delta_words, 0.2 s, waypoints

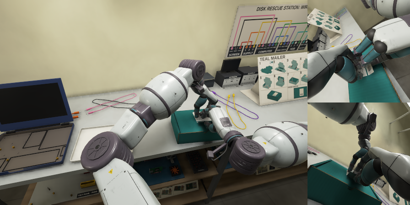R 238 473 520, -6 66 75, -6 -75 66, 14, tips 22 37 154, 29 71 154, 6 72 153. L 224 490 571, -18 98 -5, -95 -19 -26, 12, tips 21 -41 153, 30 -71 154, 6 -75 154. Base. Camera 586, -1 58 81, 100 2 0

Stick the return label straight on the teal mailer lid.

R left 1 up 2 near 1 tipnear 1 open 10t500498499i500508501m500506501 L left 3 down 19 tipnear 1 tipleft 1 open 16t500500500i501476504m500491505
